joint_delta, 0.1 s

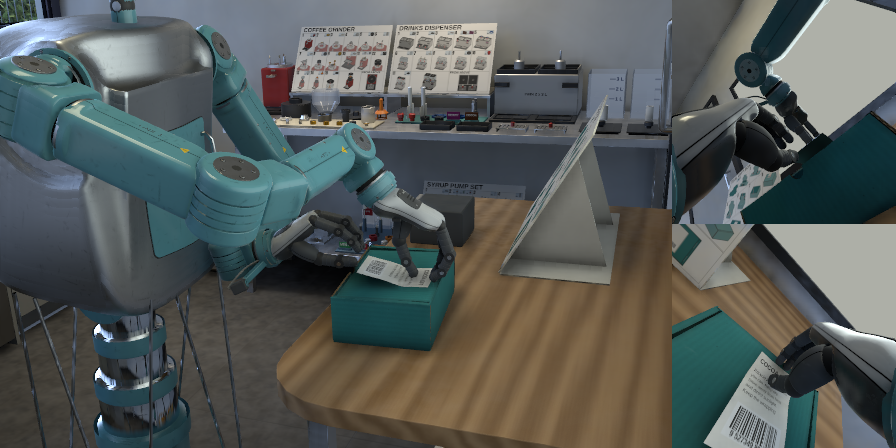R joints 74 7 -85 91 29 -85 82, 521 41 89, 4 2 -100, 100 2 4, 19, tips 17 32 124, 21 65 125, 4 66 125. L joints 32 24 -95 109 98 95 -85, 404 52 106, 93 3 -37, -37 -1 -93, 12, tips 15 -33 124, 21 -60 125, 5 -60 125. Torso joints 300. Base. Camera 758 -1071 539, -31 90 -31, 95 31 -5

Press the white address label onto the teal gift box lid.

R494500492489493507499502t496500500i501505501m500503501 L509584491549502500535499t500500499i500500500m500500500 B500500500
